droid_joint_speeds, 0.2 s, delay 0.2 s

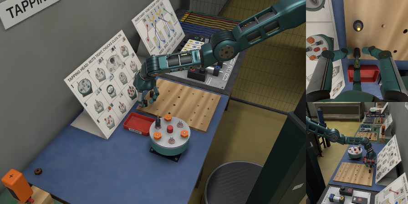R joints -71 49 29 -37 -57 -113, 322 520 28, 0 0 -100, -95 -31 0, 31, tips 0 -23 152, 21 12 152, -21 12 153. Torso joints 778. Base. Camera -535 771 846, 70 -23 -68, -32 -95 -1

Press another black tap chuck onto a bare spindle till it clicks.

[0.00, 0.01, -0.03, -0.01, 0.01, 0.01, 0.83, 0.000, 0.017, 0.000, -0.014, -0.009, 0.000, 0.019, -0.008, 0.000, 0.000, 0.000, 0.000, 0.00]
